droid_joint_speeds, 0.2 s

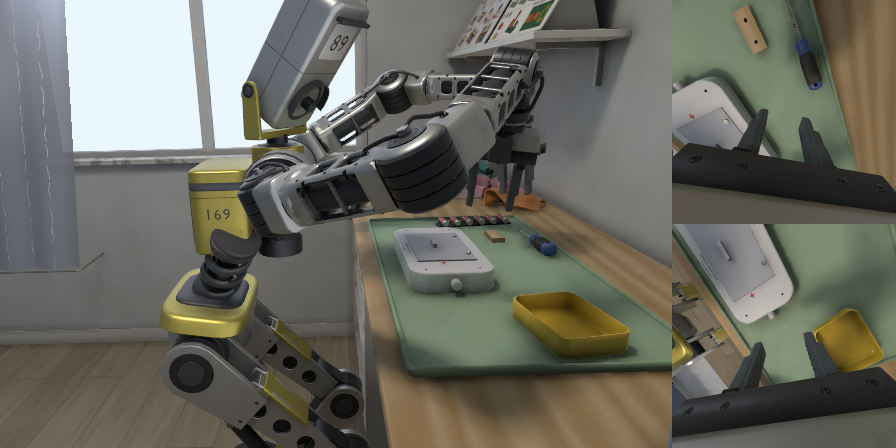R joints 112 49 -83 99 118 -105 -16, 402 -194 192, -6 16 -99, 95 -29 -10, 52. L joints 123 8 -120 60 130 -84 94, 539 55 157, 6 -4 -100, 78 -62 7, 42. Torso joints 233. Base. Camera 136 -999 383, 1 96 -27, 100 -2 -2

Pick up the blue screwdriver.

[0.06, -0.76, -0.21, -0.47, -0.43, -0.07, 0.04, 0.53, -0.35, 0.22, -0.14, -0.26, -0.20, 0.28, 1.35, 0.62, -0.004, 0.000, 0.000, 0.00]
